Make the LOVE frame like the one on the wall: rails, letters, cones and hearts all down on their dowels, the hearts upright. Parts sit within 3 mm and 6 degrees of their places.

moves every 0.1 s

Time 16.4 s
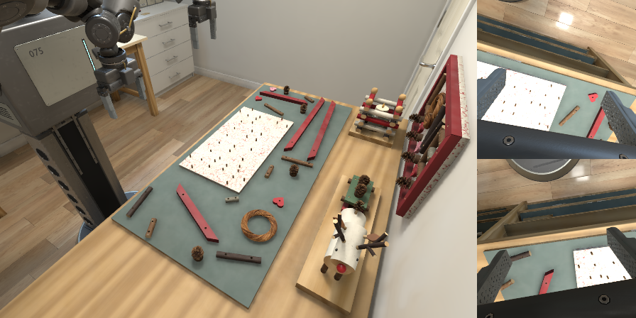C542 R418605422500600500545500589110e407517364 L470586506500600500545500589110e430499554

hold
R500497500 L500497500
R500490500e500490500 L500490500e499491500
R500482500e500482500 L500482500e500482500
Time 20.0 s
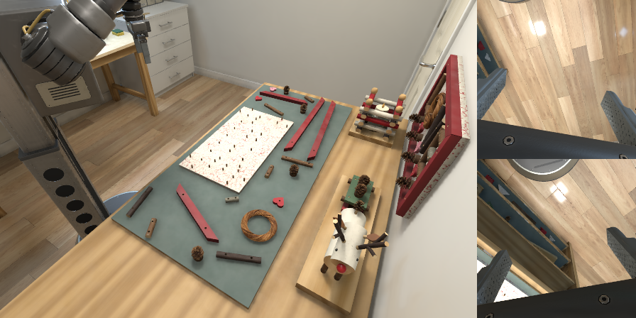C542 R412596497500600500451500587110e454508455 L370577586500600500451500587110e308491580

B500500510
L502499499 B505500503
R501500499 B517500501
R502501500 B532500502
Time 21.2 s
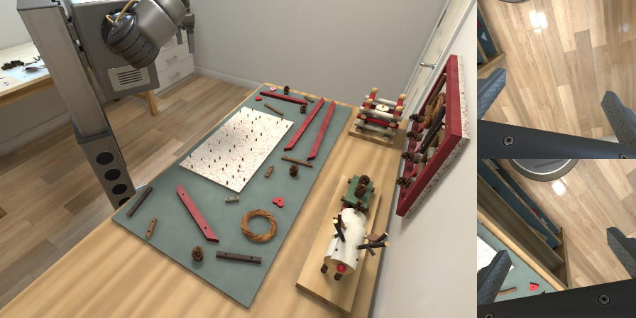C542 R448596522500600500447500585110e491508481 L403577609500600500447500585110e340490600

hold
hold
hold
hold
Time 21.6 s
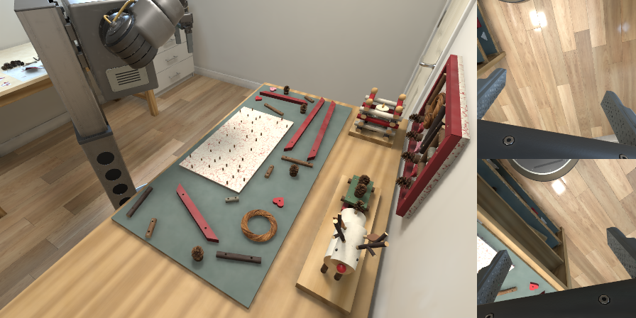C542 R446595521500600500447500585110e492508482 L402576608500600500447500585110e340490600

hold
hold
hold
hold
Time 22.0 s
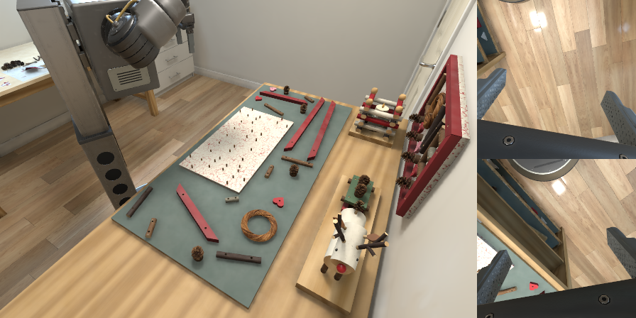C542 R447596522500600500447500585110e492508482 L403577609500600500447500585110e341490600

hold
hold
B500500498
B501500492
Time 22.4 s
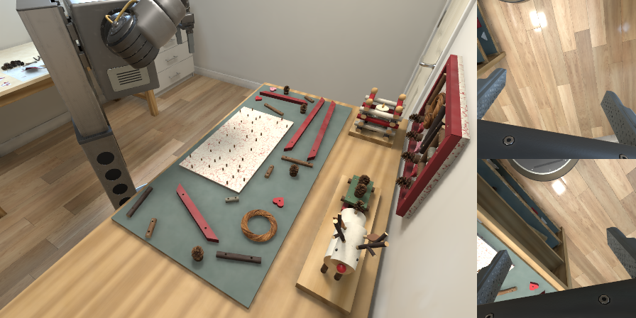C542 R447596522500600500447500585110e492508482 L403577609500600500447500585110e341490600

B501500482
B501500471
L502500499 B502500462
B503500453
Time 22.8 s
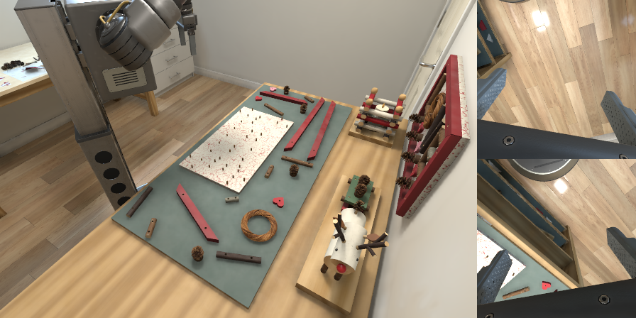C542 R451596517500600500454500589110e492508474 L413577607500600500454500589110e351490604

R501500499 L502500499 B503500445
R501500499 B503500438
L501499499 B503500432
B504500426
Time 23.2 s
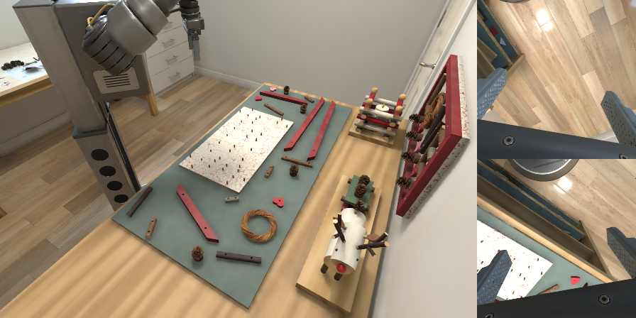C542 R459596503500600500473500596110e491508455 L441577599500600500473500596110e376490608

B504500423
B504500420
B504500417
B504500417
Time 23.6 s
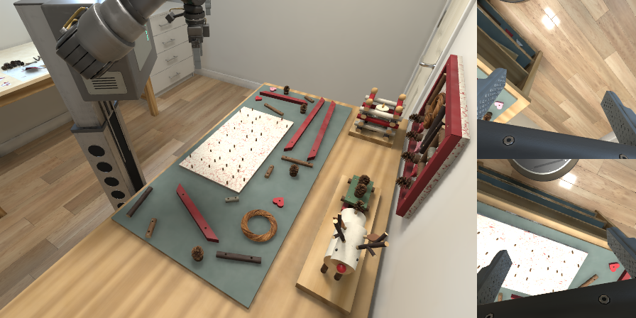C542 R465596484500600500497500600110e485508431 L471577582500600500497500600110e408490606

B504500418
B504500422
B504500424
B504500428
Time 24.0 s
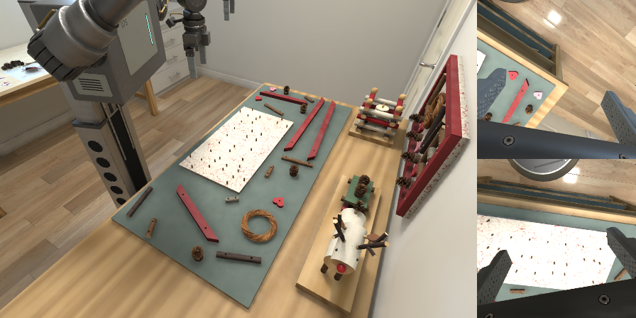C542 R467596466500600500520500598110e473508409 L494577560500600500520500598110e440490597

B504500434
B503500443
B503500450
B502500458
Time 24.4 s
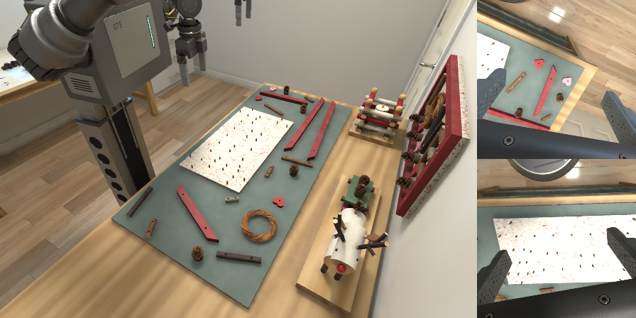C542 R465596453500600500536500593110e461508394 L508577541500600500536500593110e462490586

L499500501 B502500467
L499500501 B501500477
B501500488
R500500501 L499500502
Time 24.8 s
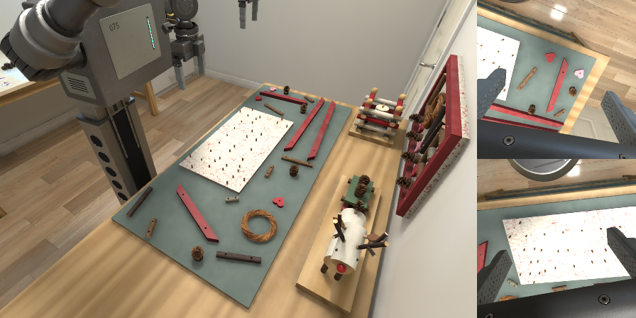C542 R464596448500600500541500591110e455508389 L512577533500600500541500591110e470490580

hold
R500500501
hold
hold
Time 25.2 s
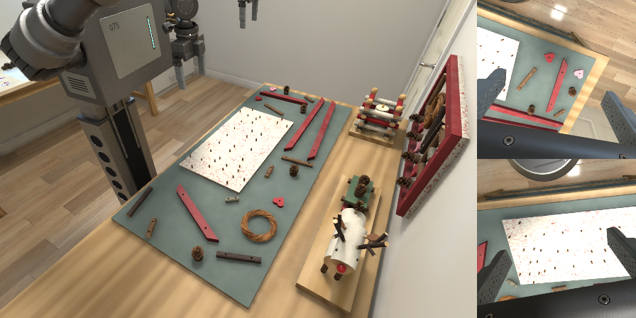C542 R464596448500600500541500591110e456508389 L511577534500600500541500591110e470490581

hold
L500500501
L502500503498500499500
L504501506497500497500
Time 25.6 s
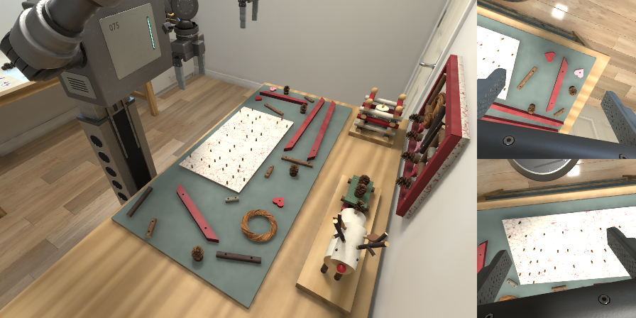C542 R464596448500600500541500591110e456508389 L512577535501600498541501591110e470491582

L506502509495499495500e491510518
L508504512493499493500e488515524
L509505513491500492500e485520529
L511507513490500491500e486527533
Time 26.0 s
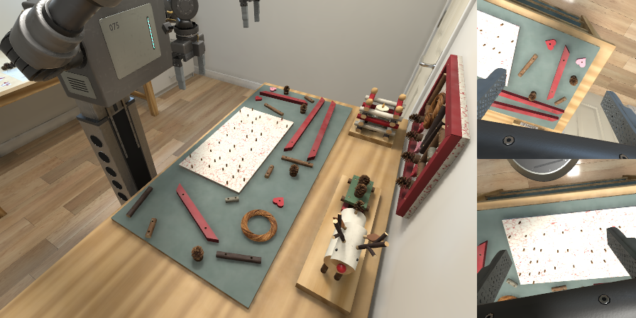C542 R464596448500600500541500591110e456508389 L515579539511599488541507591110e465497591

L513509512489500490500e487533535
L514512509488501489500e489540536
L515515504488503488500e491545534
L516517497488504487500
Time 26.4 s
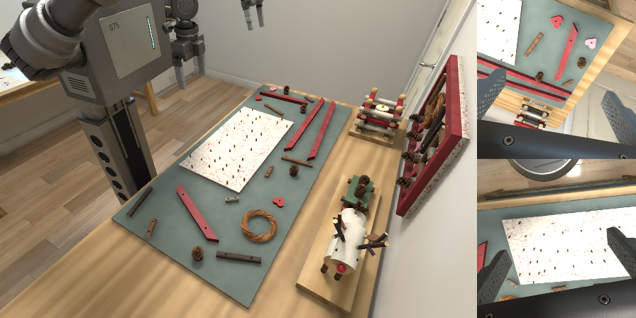C542 R464596448500600500541500591110e456508389 L520583542523594473544514589110e460512605

L517517490487504487500
L518516483488505487500e507556522
L518514475488507486500e513557515
L518512467489508486500e519555509
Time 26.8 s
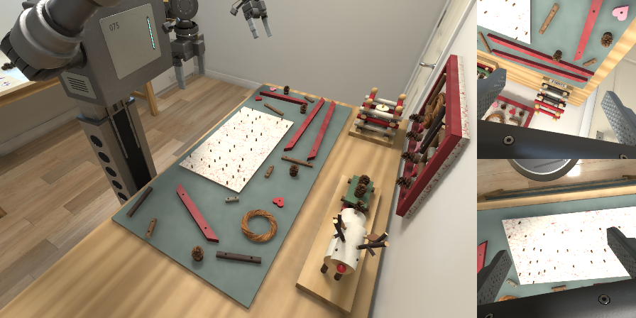C542 R464596448500600500541500591110e455508389 L528590536537582456554520582110e462535615

L517508460490509486500e525552502
L515504456492509486500e530546495
L513499453494510486500e532538490
L510495453495510486500e532531486
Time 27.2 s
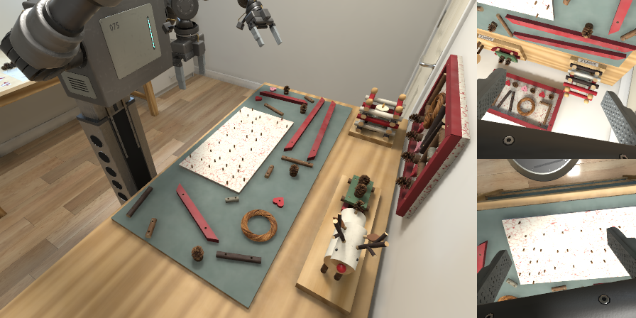C542 R464596448500600500541500591110e456508389 L535592517545566440570516570110e474554613

Re500500500 L507493453495510487500e532525483
L505491457496509488500e530518483
L503489460497508488500e528512482
L501490465498507489500e524508482
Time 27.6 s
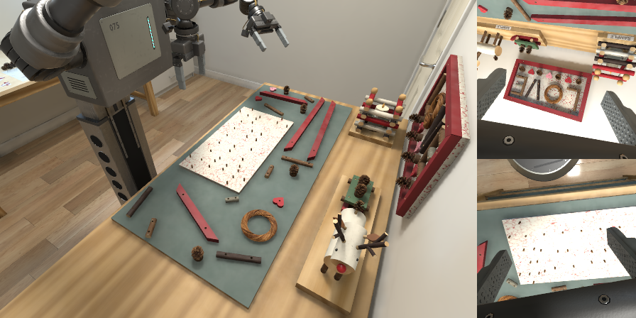C542 R464596448500600500541500591110e456508389 L537588500547555431580507560110e487562606

L500491472499506491500e519504485
L499492479500504494500e516502489
L499494487500503496500
L499497493
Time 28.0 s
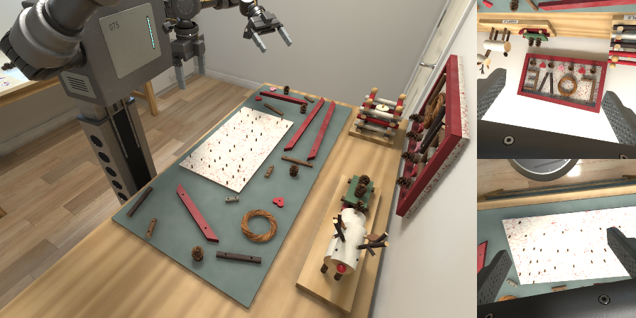C542 R464596448500600500541500591110e456508389 L537585492548551428583500555110e493564601

hold
hold
hold
R500501498500503500460 L501503499502501499460
R500502495500507500460 L504507496505503499460
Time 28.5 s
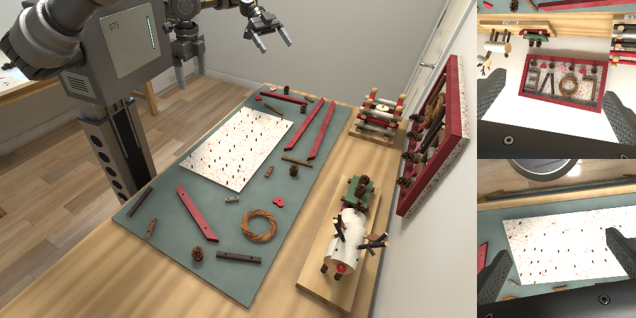C542 R464596448500600500544500590100e456508389 L537586492547552429584498554110e494564600

R500506486500518500460 L511518489514507498460
R500510477500530500460 L518530482523511497500
R500514467500543500460 L526543474532517497460e552500439
R499517461500550500465 L530551469537523498460e552486427
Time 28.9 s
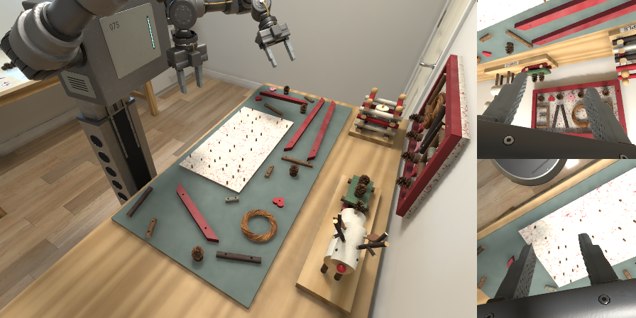C542 R464600438500600500579500561043e456512382 L545600484537572441592480534059e508566585

R498518460500554500500e492512464 L531554468539528499470e547473420
R498518460500556500500e486504467 L530554469539530501500e540465412
R498517462500555500500e485504469 L529551473535531504500e530463407
R498515462500553500500e486508468 L528548475532531506500e519464398
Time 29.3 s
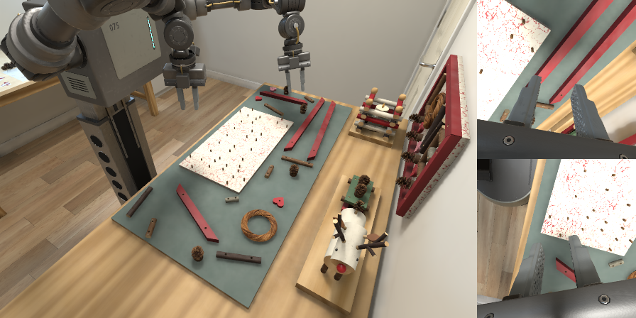C542 R463607422500600500599500489029e451515368 L557621472514595474596480481036e525554551

R498516462500553500500e488514467 L526542478527528508500e507472396
R499518461500554500500e486516467 L523535480522524508500e497483397
R499518460500555500500 L517523486514517506500e492492421
R498518460499556500500 L511512492508510503500
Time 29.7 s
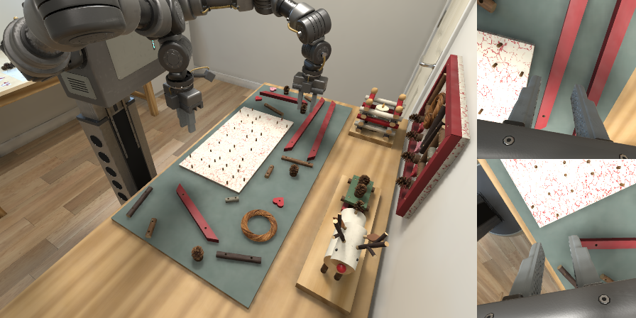C542 R463615406500600501564501424029e445521354 L565634465500600498587499450036e525547512

R498517461499557500500 L505505498503504500500
R498517462499557500500 L501505501
R499517462499556500500e479516472 L501504501500500500500
R499518460499556500500e478515474
